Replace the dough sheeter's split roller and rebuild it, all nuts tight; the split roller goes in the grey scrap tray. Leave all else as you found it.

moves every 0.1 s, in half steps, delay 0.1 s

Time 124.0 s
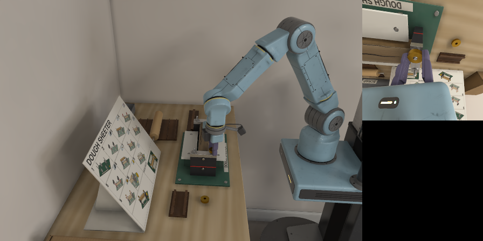C530 R527666478500600500534500406027e589565499

R509502514499388499500
R508502515501390499500
R505502518501388499500
R502502518500390497500
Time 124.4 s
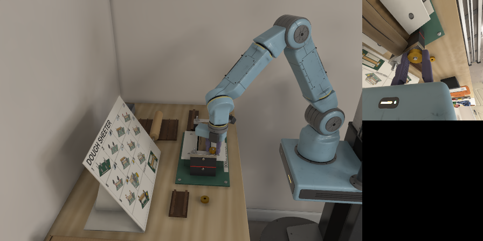C530 R529666480500600500593500464027e588564507

R499502518500390497500
R497502519500392497500
R495504517501394499500
R492504517501394499500
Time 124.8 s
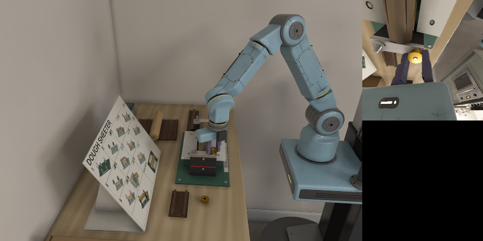C530 R529666483500600499590500544027e586564514

R489504515501394499500
R488504513501394499500
R488504510503396497500
R486504506503392497500
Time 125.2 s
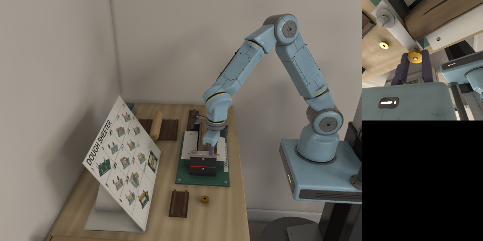C530 R527666485499600499530501595027e583566521

R489504506501422499500
R495504506501466499500
R497504506501492499500
hold
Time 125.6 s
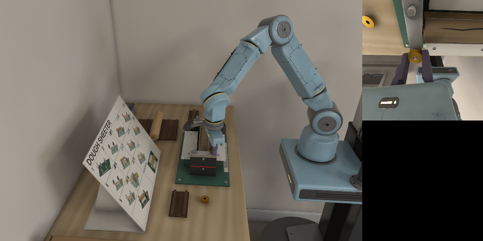C530 R526666485500600499484501599027e580568526

R497504506501500499511
R498504509
R496504513
R502504515503530500500
R509504514501574501500
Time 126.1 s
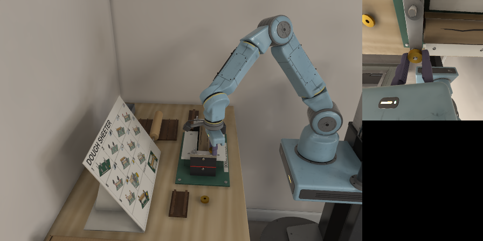C530 R526666485500600499485501599027e580569526

R513504512501602501500
R516500501501608501500e524486462
R515498489501608501500e522486458
R512498487501608501500
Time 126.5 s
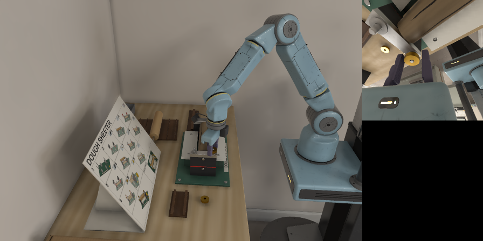C530 R529667486500600500557500582038e584566521

R509500487500606500500
R508500485500606500500
R505500483501608501500
R499500483501604501500
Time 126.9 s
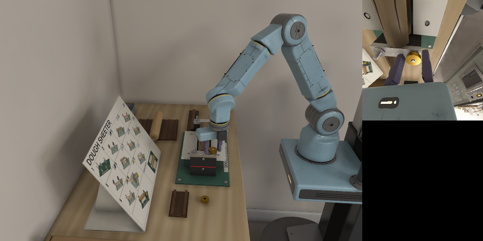C530 R531667483501600500599499514038e587564513

R496500483501606501500
R492498485501608501500
R489500485500608500500
R488500486500610500500
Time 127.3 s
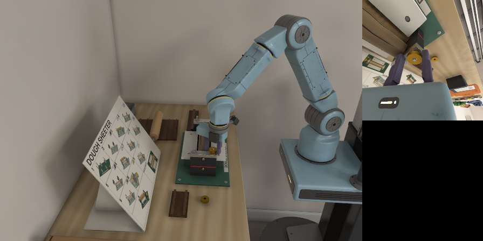C530 R529666479500600500578500437038e589564506

R487500491501612501500
R484500494501612501500
R480500498500616500500e501510463
R482500502500616500500
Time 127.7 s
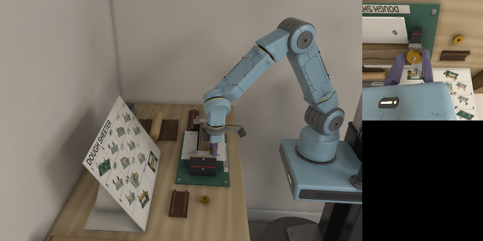C530 R526666478500600500504500400038e589565499

R485500505500618500500
R483500509500618500500
R485500513501618501500
R491500516501618501500
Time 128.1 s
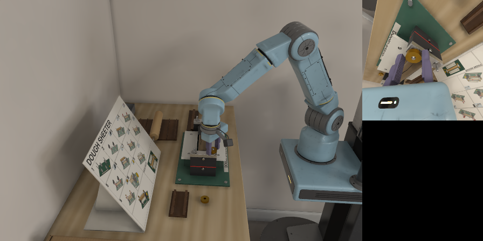C530 R522666479500600500424500435038e589568492

R495500517500618500500
R498500517500616500500
R502500518500618500500
R506502517500616500500
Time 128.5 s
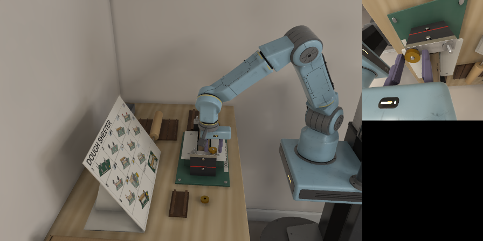C530 R521666483500600500402500518038e590570485

R509502517500618500500e514514456
R513500512500616500500
R517500508500616500500
R514500505500594500481
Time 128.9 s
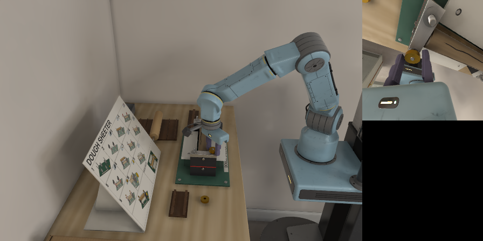C530 R524666486500600500453500588038e593572476

R507500495500548500500
R500500492500490500500
R493500496500432500500
R488500495500394500500
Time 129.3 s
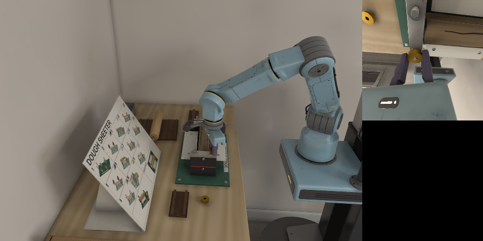C530 R525666485500600500471500596029e595574471

R490500493500384500500
R491500492500382500500
R495500490500380500500
R498500490500380500500
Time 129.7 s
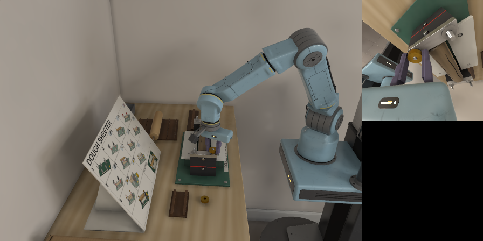C530 R523666483500600500408500538028e592570480

R501500490500382500500
R504500490500382500500
R507500493500380500500
R508500494500380500500
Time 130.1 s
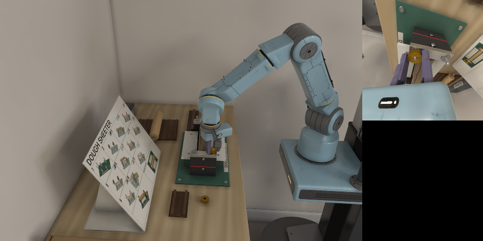C530 R523666480500600500412500452028e590568488

R511500497500382500500
R511502499499382499500
R513502504499384499500
R513502506500384500500
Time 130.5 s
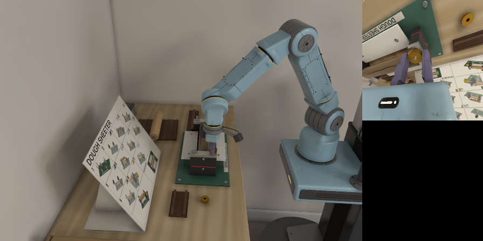C530 R525666478501600500483500401028e589566496

R513502509500384500500
R510502512500386500500
R509502514500386500500
R506502517500388500500
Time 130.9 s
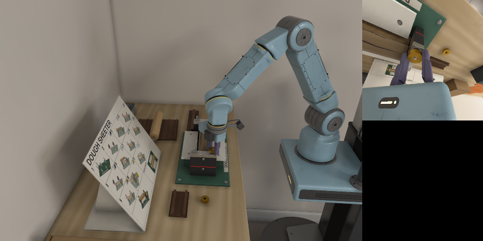C530 R528666479500600500565500424028e589565503

R505502518501388499500
R502502518501392499500
R499502518501390499500
R497502519500392497500
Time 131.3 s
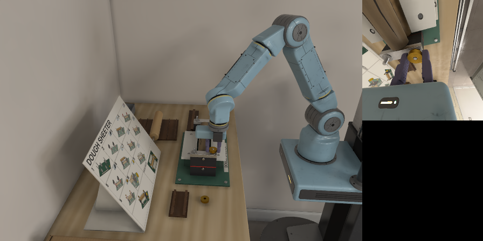C530 R530666481500600500600500499028e588564510

R494502516500394497500
R492504515500396500500
R491504513500394500500
R489504512500394497500
